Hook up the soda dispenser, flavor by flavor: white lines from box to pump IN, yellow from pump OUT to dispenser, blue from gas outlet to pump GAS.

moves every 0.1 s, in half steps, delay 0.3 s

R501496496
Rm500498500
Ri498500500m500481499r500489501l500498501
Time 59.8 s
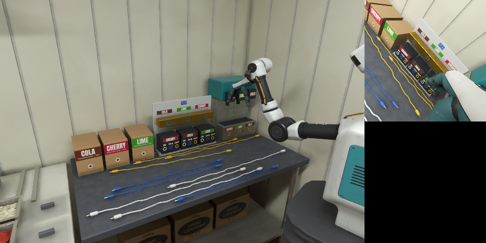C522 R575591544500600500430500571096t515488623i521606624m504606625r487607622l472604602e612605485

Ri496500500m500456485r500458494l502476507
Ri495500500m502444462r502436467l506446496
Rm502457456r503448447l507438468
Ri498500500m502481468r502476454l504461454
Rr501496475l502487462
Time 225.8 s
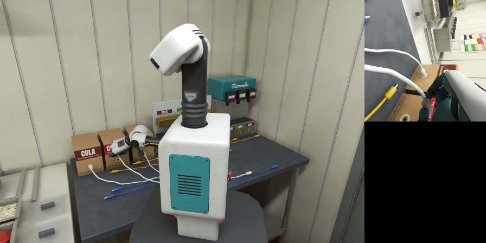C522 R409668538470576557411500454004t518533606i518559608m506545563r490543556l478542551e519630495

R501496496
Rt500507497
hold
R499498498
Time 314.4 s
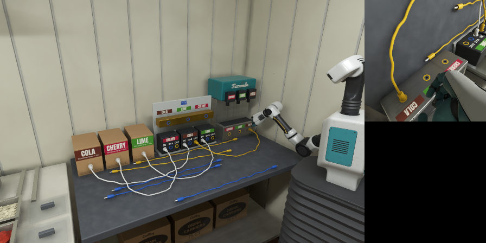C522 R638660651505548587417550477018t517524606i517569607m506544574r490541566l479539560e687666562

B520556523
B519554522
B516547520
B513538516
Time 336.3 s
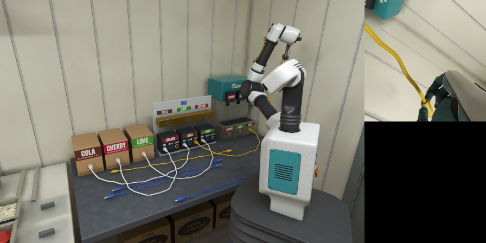C522 R653514582586504550450492586004t519533606i518559608m506545563r490543556l478542551e592575548

R403552466494494502500
R401552466494494502500
R402552468496494501500
R404552468496496501500
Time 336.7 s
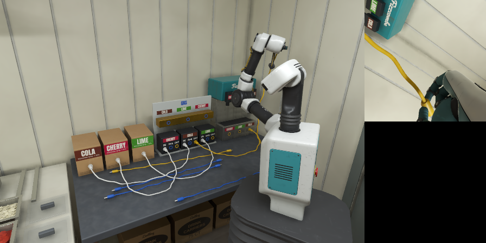C522 R633525576585507552448495585003t519534606i518559608m506545563r490543556l478542551e581586547

R406554469494496502500
R405556471494494502500
R407560473494494502500
R409564477492490501500
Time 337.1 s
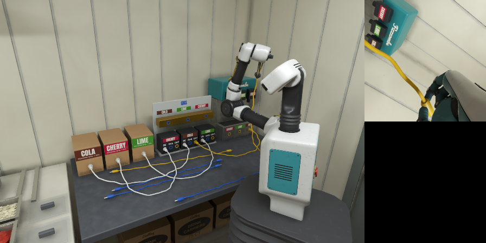C522 R614536570583508556444497583003t519534606i518559608m506545563r490543556l478542551e567597541

R412568480490488501500t501515492i503486492
R415570485488484502500i503485491
R419574488486480502500
R420576492486478502500t500510495i502490495
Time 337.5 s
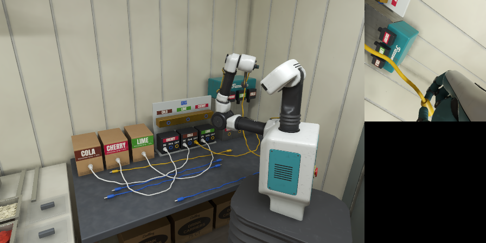C522 R595549566579511560440501580003t519534606i518559608m506545563r490543556l478542551e554610530

R422578493484478503500t500507496i502492496
R423580495484476501500
R425582496484476501500t500508496
R426582498484476503500
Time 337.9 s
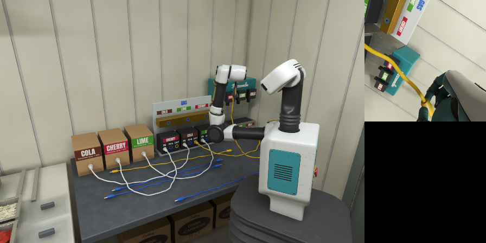C522 R579565565571518568430507571003t519534606i518559608m506545563r490543556l478542551e547623519

R426580498484478503500
R426580498484478503500t500507497
R425582496484476503500
R426582498484476503500
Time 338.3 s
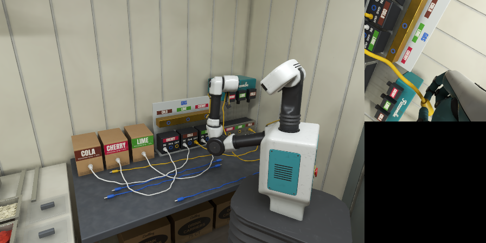C522 R563582566559527576419513557004t519534606i519559608m506545563r490543556l478542551e546635509

R426580498484476503500
R426580498484476501500
R427580500485476500500t500509496
R427584502486476502500t500508497
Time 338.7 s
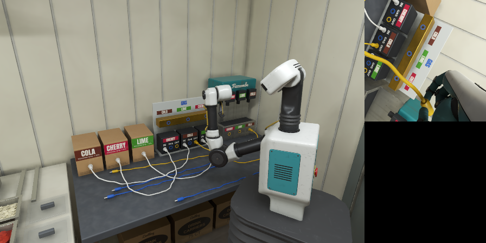C522 R548599566546536581411517543004t518533606i519559608m506545563r490543556l478542551e547646501

R432586503484476503500t501509496i501491495
R435588506482474504500t501510495i501490494
R438590509483472505500t501512494i501488493
R444590514482470508500t501514493i502487492
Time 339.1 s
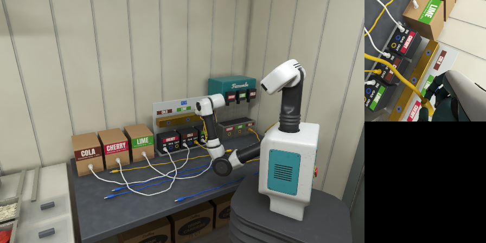C522 R532616567533545583406520526004t518533606i519559608m506545563r490543556l478542551e552655495

R449592516482468508500t501515492i503486491
R454592521480466509500t501517491i503484490
R459594523480466509500
R462594527480464510500
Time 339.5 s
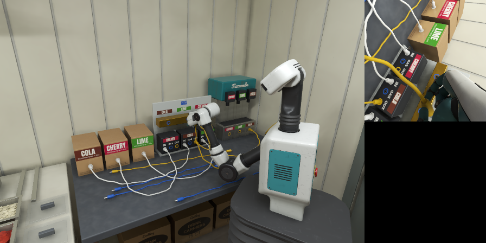C522 R520635570515556582402519505004t518534606i518559608m506545563r490543556l478542551e560663495

R462594527480464510500
R463592529480466510500
R462594531480466510500
R463594535482468510500
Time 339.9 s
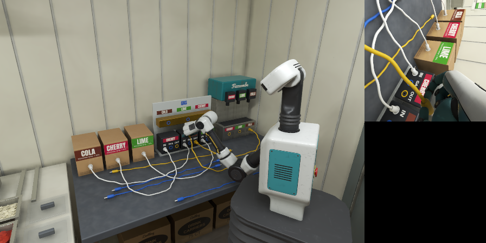C522 R510655574494567574403513480003t518534606i520559608m506545563r490543556l478542551e574670505

R466588538484472509500
R472570536489482506500
R478548530
R487522519
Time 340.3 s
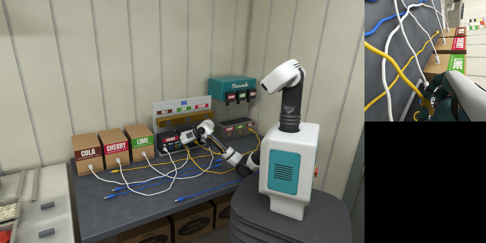C522 R502675580475575561409503459003t518534606i520559608m506545563r490543556l478542551e586671514

hold
Rt502512494i500487492
Rt502507497i500491495m500501499
Ri500492496
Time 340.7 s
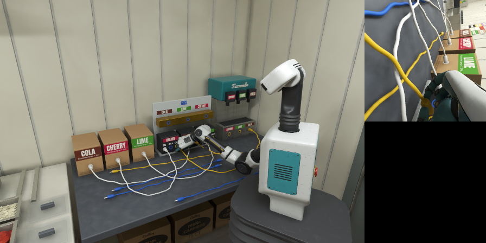C522 R497684585470577557411500453003t518534606i520559608m506545563r490543556l478542551e586668518

hold
hold
hold
R500494500
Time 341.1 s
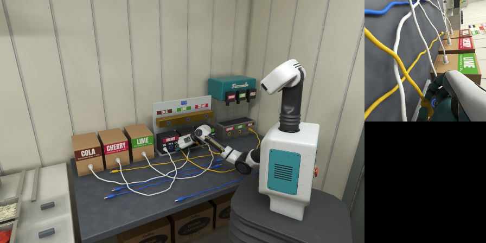C522 R498684586470576557411500453004t519533606i518559608m506546562r490543556l478542551e586668518

hold
hold
hold
hold
R500498500
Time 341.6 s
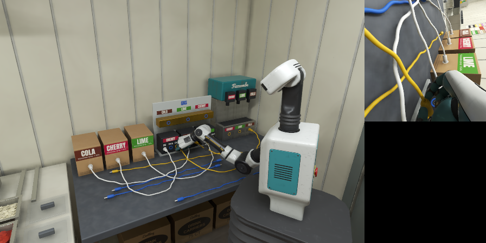C522 R497684586470576557411500453004t519533606i518559608m506546562r490543556l478542551e586668519

R497498503498498501500
R495498506
R494496508497498499500
R496498508497498499500
R495498506497498499500
R495498506497498499500
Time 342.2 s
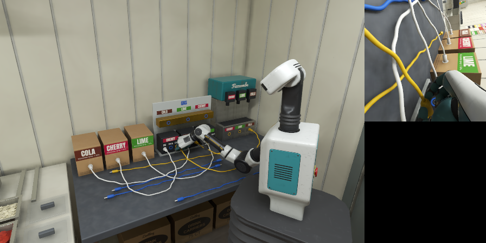C522 R497684587470577556412500453004t519533606i518559608m506546562r490543556l478542551e585667520

R495498506
R496498508497498499500
R496498508
R495496506t499508497m500499501
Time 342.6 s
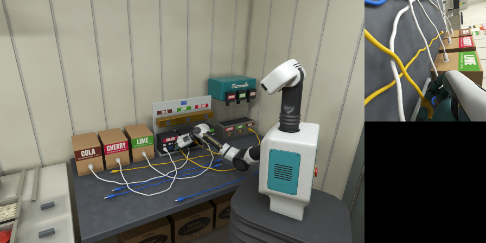C522 R496685589470578554413500451004t519533606i518559608m506546562r490543556l478542551e583665521

R495496506
R495494506
R496494508
R498494507
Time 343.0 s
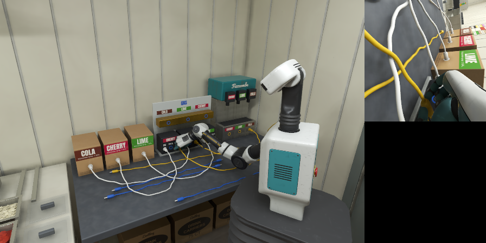C522 R495685591470579553413500451004t519533607i518559608m506545562r490543556l478542551e582663523

R498492507
R498490507
R497492509t501509495i502491495
R497494509t500511494i502490494
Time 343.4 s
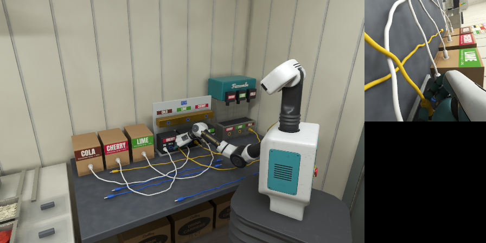C522 R494685593470579553413500451004t518533607i518559608m506545563r490543556l478542551e580661524

R501496497500500500500t500513493i502488493
Rt500514493i502487492
hold
R503494495
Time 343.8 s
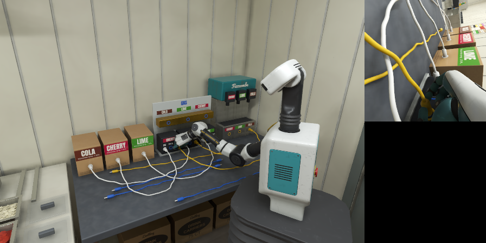C522 R493684594470579553413500451004t519533606i518559608m506545563r490543556l478542551e579660524

hold
hold
R501494502512500505500t501515492i503486491
R498494507523500512500t501516491i503484490
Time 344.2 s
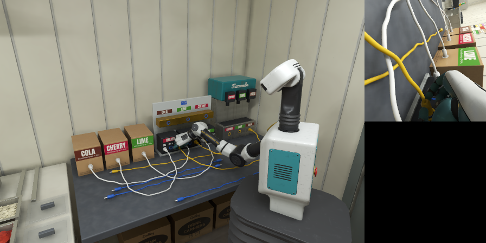C522 R494685594470579553413500451004t518533606i518559608m506545563r490543556l478542551e580660524

R497494511530502516500t501517491
R496492514528502514500
R493490517520502510500
R492490519
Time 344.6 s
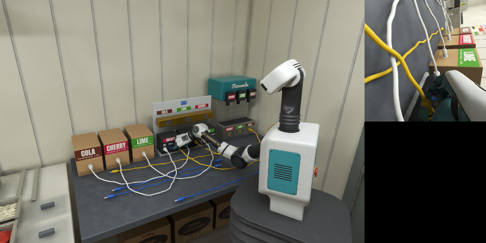C522 R493685594466573559413500450004t519533606i519559608m506545563r490543556l478542551e581662523

hold
R496490514
hold
hold
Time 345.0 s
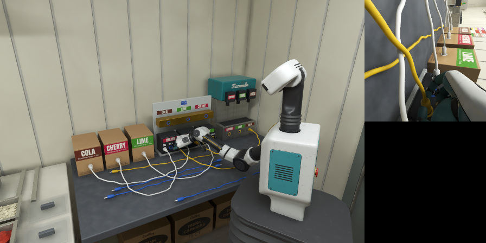C522 R492684596463565567413501451003t520534606i520559608m506545563r490543556l478542551e583665521

R501490502
R503492497t499512494i501487492
Rt500504498i500495498
Rt500499500i499501500
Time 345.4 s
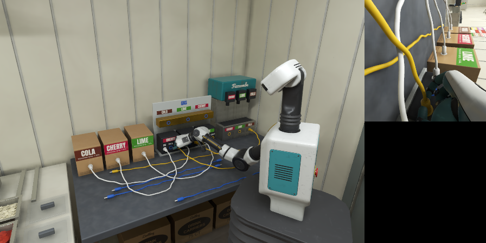C522 R492684597463565567413500451003t520534606i520559608m506545563r490543556l478542551e583664521

R501494497t500496501i498503500
Rt500495501i500505500
Rt499494501i499506499m500499505r500498504l501498503
Rt498497500i498505499m500499506r500499504l501497504
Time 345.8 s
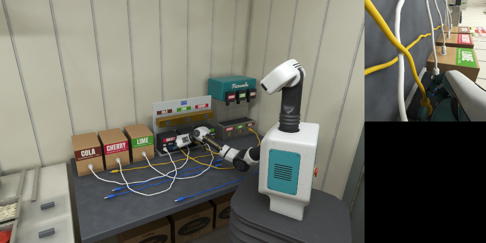C522 R493684596463564567413500451005t520533606i520561609m506545563r490543556l478542551e584665521

Rt497499499i498502499m500500507r500498507l500498504
R503494495m500500506l501498503
R505484490t498499500i499499500m500500505r500500504l501498503
R506470486t499500500r500500502l501499503
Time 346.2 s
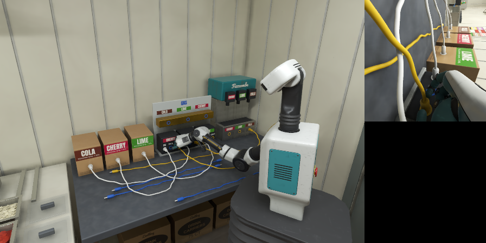C522 R492684596463564567413501452012t519528607i519567608m506544568r490541559l478540554e583665521

R508454481m500500502r500500502
R510444478r500500502
R509448482r500500502l500500501
R505460490
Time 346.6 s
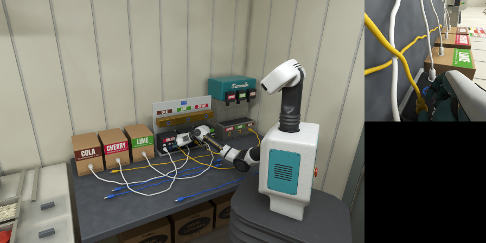C522 R493680595463564567413501452012t517528606i517566608m506544573r490541564l479538557e584666521

R503476495l500501501
hold
hold
hold
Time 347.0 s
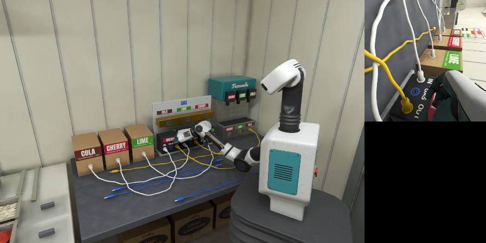C522 R495672592463564567413500452012t517528606i517566608m506544574r490541566l479538559e585666521

B499498500
B496493498
B493486495
B489479493
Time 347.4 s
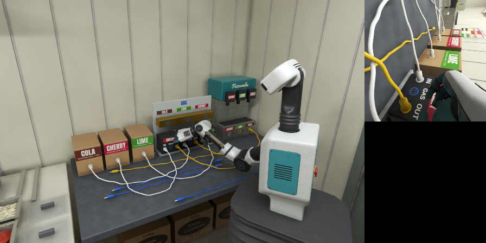C522 R495672592463564567413501452012t517528606i517566608m506544574r490541566l478539559e585666521

B485472491
B482466490
B481463489
B479461488
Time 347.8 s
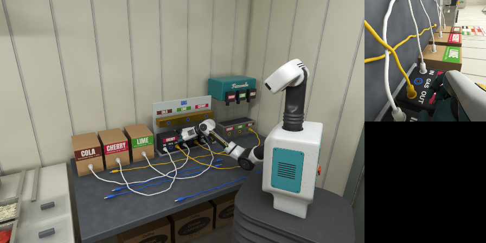C522 R504672598464564568412501453012t517528606i517566608m506544574r490541566l478539559e592666525

B478460487
B479461488
B481463488
B482466489
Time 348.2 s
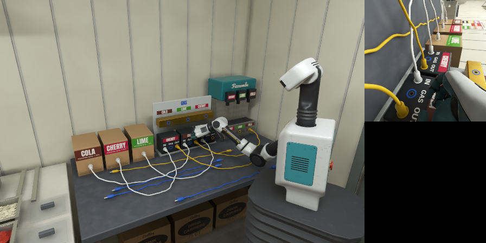C522 R526672611467564569410500456012t517528606i517566608m506544574r490541566l478539559e610666534

B484470491
B488477493
B492484495
B496492497
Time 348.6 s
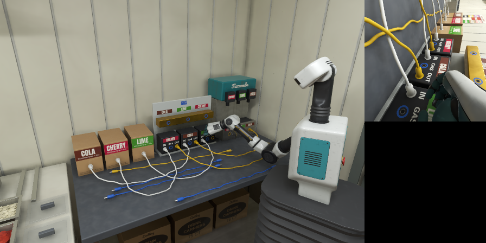C522 R548672622469564570409500459012t517528606i517566608m506544574r490541566l478539559e629665542

hold
hold
hold
R504496501
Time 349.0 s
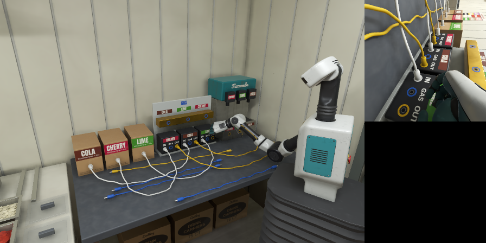C522 R556672626470564571408500460012t517528606i517566608m506544574r490541566l478539559e638666546

hold
hold
hold
hold
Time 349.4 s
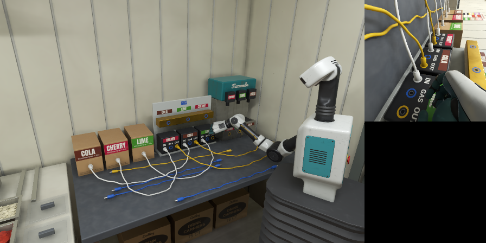C522 R555672626470564571408500460012t517528606i517566608m506544574r490541566l478539559e638665546

R514492491497508499500
R531486486493516498500
R548484480489524497500
R558486477485530499500
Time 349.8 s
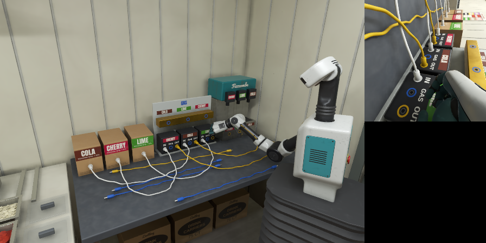C522 R555672626470564571408501461012t517528606i517566608m506544574r490541566l478539559e638665546

R562490478484534497500
R565496481486536496500
R567498485488538495500
R567500487489540497500
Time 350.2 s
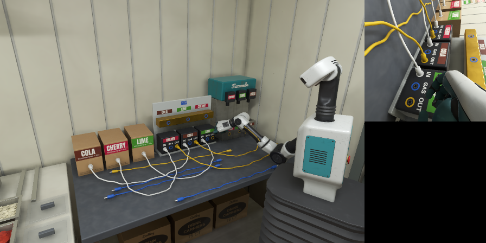C522 R566670622483570569403499477012t517528606i517566608m506544574r490541566l478539559e643668544

R568498489491540497500
R570498490494538495500
R573498492496538495500
R575496493501540496500
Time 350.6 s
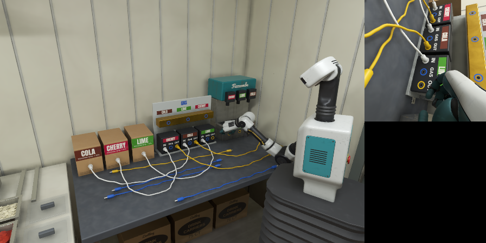C522 R579670620502576565400500503012t517528606i517566608m506544574r490541566l478539559e649672542

R577494492503540495500
R579492490506538494500
R584490486511538494500
R587488483515538493500
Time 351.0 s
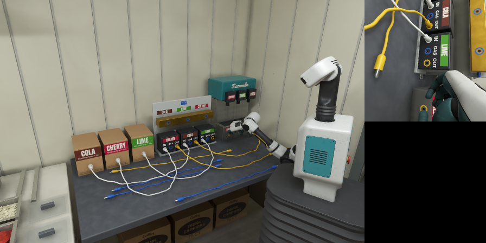C522 R595670618520577560404502529012t517528606i517566608m506544574r490541566l478539559e656674540

R591492471514536491500
R593500462514534491500
R592512452510536493500
R587524445507536496500
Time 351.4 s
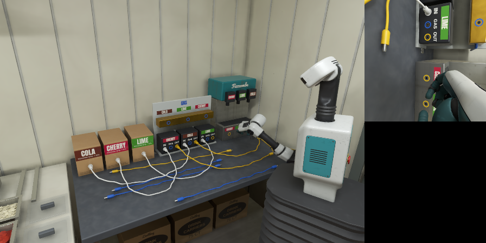C522 R612669616538572558415502552012t517528606i517566608m506544574r490541566l478539559e665675538

R584534442504536499500
R582542440500536500500
R577546440499536503500
R570544444499536503500
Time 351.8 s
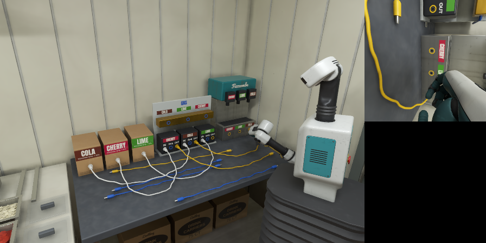C522 R631672606553567552430501571012t517528606i517566608m506544574r490541566l478539559e678677531

R553538456499528503500
R536530468498520501500
R517516482500510500500
R506506492
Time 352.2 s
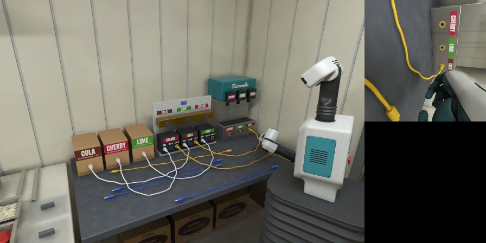C522 R646681595562568537449500586012t517528606i517566608m506544574r490541566l478539559e690678522

hold
hold
hold
hold
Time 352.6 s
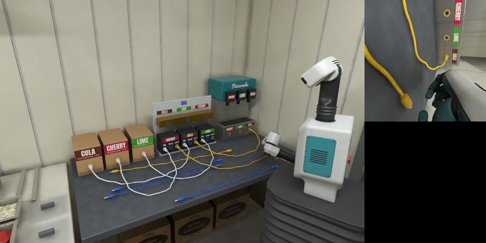C522 R650684591564569534454499589012t517528606i517566608m506544574r490541566l478539559e694678517

hold
R497498499
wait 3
R496508495500494500500
R493520492500488500500
R492532488498482501500
R492538488498482501500
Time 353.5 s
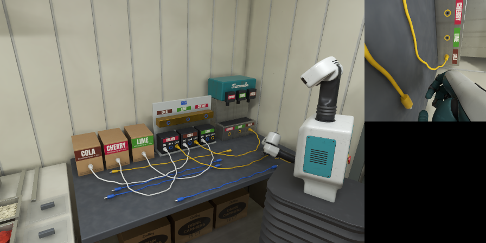C522 R649685592564569534454500589012t517528606i517566608m506544574r490541566l478539559e693678517

R495536491500488500500
R496528495
R497514499500498500500
hold
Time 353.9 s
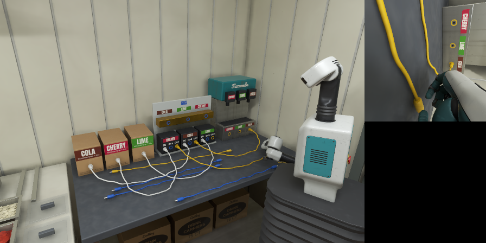C522 R648692590560569540445501583012t517528606i517566608m506544574r490541566l478539559e697677512

hold
R499496498
hold
Rt501505500i501495500
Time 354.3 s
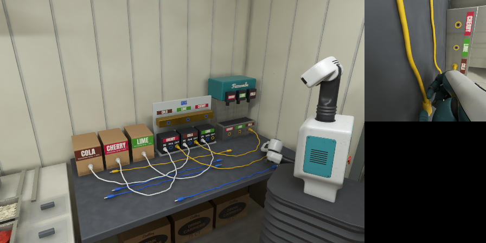C522 R648695590560569541443501583012t517528606i517566608m506544574r490541566l478539559e698678510

hold
Ri500495500
Rt500502500i500495500
Rt500498499i500499499
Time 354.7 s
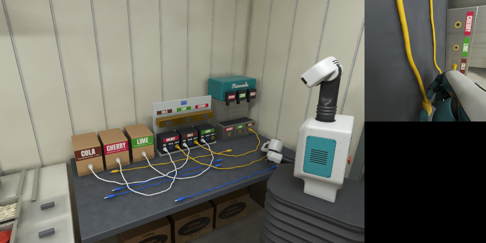C522 R648694590560569541443500582009t517530606i518564608m506544574r490541566l478539559e698677510

Rt500501498i501496497m500500498r500500498l500500499
Rt500505497i501494496m500500497r500500497l501500497
Rm500500497
Rt500507498i501494498m500500497r500500497
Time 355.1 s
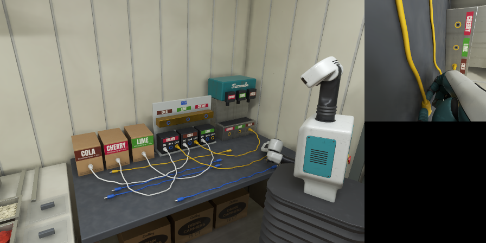C522 R648694590560569541443500582007t518531606i518561608m506544574r490541566l478539559e698677510

Ri501493498m500500497r500500497l501501498
Rm500500497l500500498
Rt500508497i501492497m500500497r500500497l500500498
Rm500500497l500500498
R498494501t501510495i502491495m500500497r500501497l500501498
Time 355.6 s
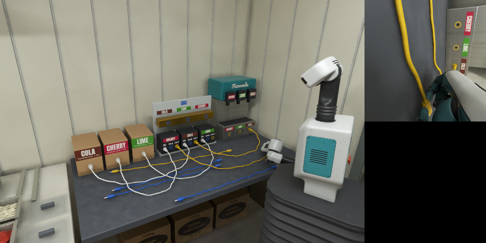C522 R648694590560569541443500582004t518533606i518560607m507544569r490541562l479540555e698677510

R495480516499508504500t502515492i503486492m500500497l500501498
R488460535498514507500t502517491i503485491m500501498r500501498
R479440559497512503500i503484491m500501498r500501498l500501499
R471428572499506496500t501513493i503487493l500501499
R465424580502494487500t500508496i500492496m500501498r500501498l500501499
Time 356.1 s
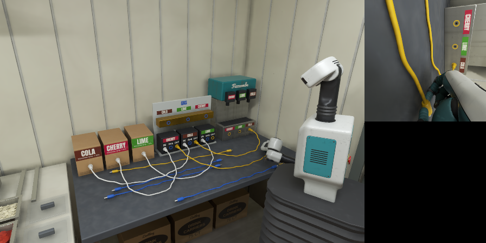C522 R648692592560570539446500584004t518533606i518559608m507544564r490541558l479541552e698677512

R459426582506482479500i499492496m500500499
R456428581509474474500t502510495i497490494r499501499
R451432578509472474500t502512494i501488494
R446440574505468477500t502514493i502487493
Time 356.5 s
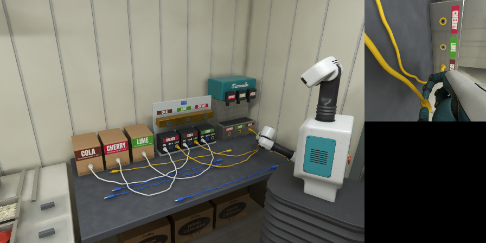C522 R642679606563568538447502585004t517533606i521559608m507545562r490542556l478542551e688675529

R443452564503466482500t501515491i502485491
R447466550499462492500t502517490i502484490
R452478534494460500500
R457486522491460505500
